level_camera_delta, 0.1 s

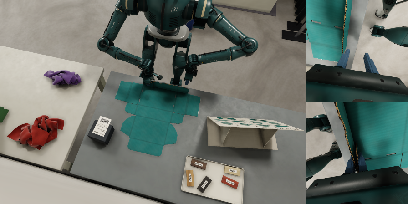R -44 1243 720, 1 100 0, -24 0 -97, 10. L 211 1189 711, -1 100 0, 24 0 97, 43. Base. Camera 1289, -1 91 42, 100 1 0

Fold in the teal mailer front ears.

R500500500500500500499 L507525502500500500500
